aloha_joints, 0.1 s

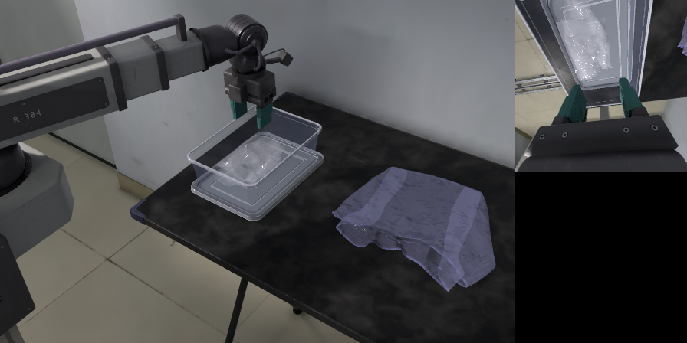R joints 23 66 61 0 -90 -23, 536 -203 172, 0 0 -100, 0 -100 0, 55. Torso joints 671. Camera -304 -924 889, 60 51 -62, 61 -79 -6
[0.396, 0.066, 0.061, 0.000, -1.569, -0.400, 0.58, 0.671]

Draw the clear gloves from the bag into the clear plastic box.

done
